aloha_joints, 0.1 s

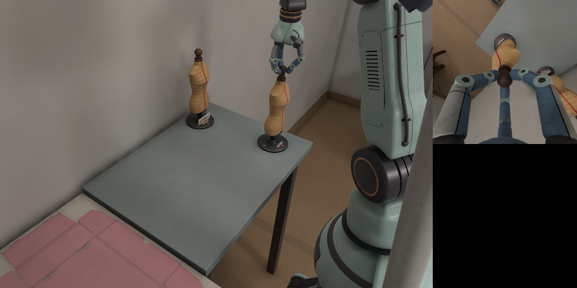R joints 46 10 95 6 68 -54, 322 -324 1112, 1 -1 -100, 99 11 0, 20, tips 0 -18 146, 16 9 146, -16 9 146. Torso joints 261. Base. Camera 37 634 1576, 37 -70 -61, -88 -48 1
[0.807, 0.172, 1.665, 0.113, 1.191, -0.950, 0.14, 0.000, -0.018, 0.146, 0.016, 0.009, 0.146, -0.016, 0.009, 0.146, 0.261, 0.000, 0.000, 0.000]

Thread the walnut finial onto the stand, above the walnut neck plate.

[0.802, 0.174, 1.662, 0.107, 1.194, -0.507, 0.04, 0.000, -0.005, 0.139, -0.002, -0.001, 0.135, 0.001, 0.000, 0.137, 0.261, 0.000, 0.000, 0.000]
